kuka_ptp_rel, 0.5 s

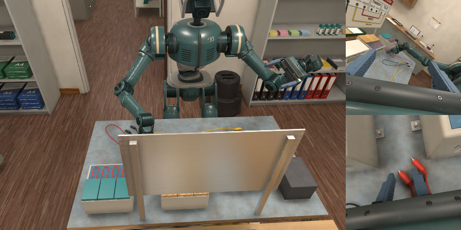R joints 45 36 -42 80 -142 68 26, 635 -288 24, 56 1 -83, 2 -100 1, 36. L joints 37 39 14 98 -66 89 -16, 464 271 366, 29 -95 -9, -88 -30 37, 110. Torso joints 413. Base. Camera 1347 -248 913, -76 7 -64, 9 100 1

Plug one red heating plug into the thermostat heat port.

R: PTP_REL {A1 -0.55, A2 -0.39, A3 -0.31, A4 -0.66, A5 -0.52, A6 -1.02, A7 0.14}
